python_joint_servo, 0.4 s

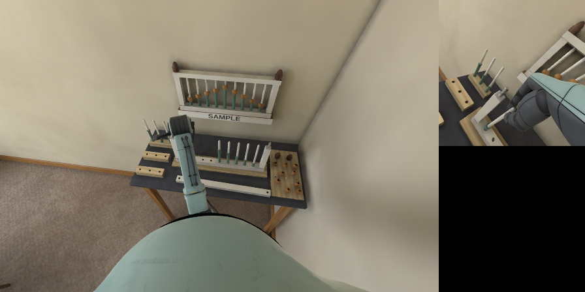R joints -6 21 105 -2 -85 3, 690 78 1010, 6 0 -100, 100 5 6, 0, tips 19 41 149, 22 68 151, 8 54 76, -13 51 67. Torso joints 715. Base. Head -9 53. Camera 103 -12 1687, 60 -10 -79, -16 -99 0
arm.servo_j([-0.107, 0.360, 1.838, -0.036, -1.491, 0.047])
arm.gripper.move(0.000)
arm.move_thumb(0.019, 0.041, 0.149)
arm.move_index(0.022, 0.068, 0.151)
arm.move_middle(0.008, 0.054, 0.076)
arm.move_ring(-0.013, 0.051, 0.067)
torso.move(0.715)
base.move(0.000, 0.000, 0.000)
head.move(-0.160, 0.918)

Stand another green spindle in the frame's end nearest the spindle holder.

arm.servo_j([-0.107, 0.376, 1.857, -0.036, -1.527, 0.045])
arm.gripper.move(0.007)
arm.move_thumb(0.019, 0.036, 0.148)
arm.move_index(0.021, 0.073, 0.150)
arm.move_middle(0.008, 0.054, 0.077)
arm.move_ring(-0.013, 0.051, 0.068)
head.move(-0.159, 0.918)
